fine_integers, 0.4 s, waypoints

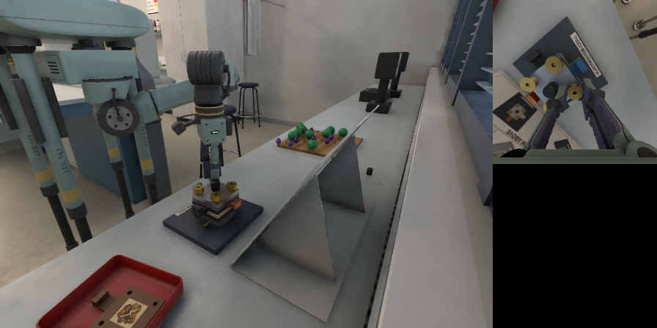R 578 26 111, -1 -1 -100, -81 59 0, 24. Base. Camera 954 -372 386, -52 75 -42, 82 57 -1
57840,2573,11132,14159,-27919,29,2450,0,0,0

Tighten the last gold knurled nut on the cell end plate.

57969,2587,11129,-250,-31355,-44,2113,-15,-22,1
